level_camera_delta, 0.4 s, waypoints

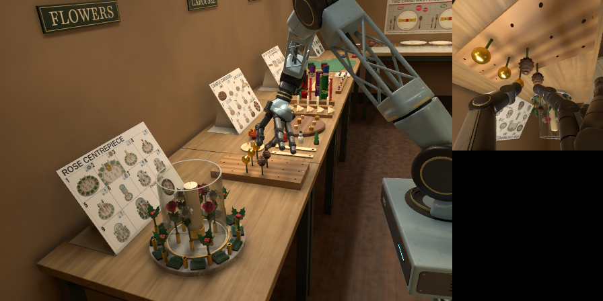R 110 544 1260, -45 84 -31, 56 0 -83, 22, tips 0 -24 176, 30 124 157, 0 21 178, -30 122 160. Camera 692, -3 41 91, 100 7 0

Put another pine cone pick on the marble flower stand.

R556532529500523500501t500500500i500500500m500501500r500504496
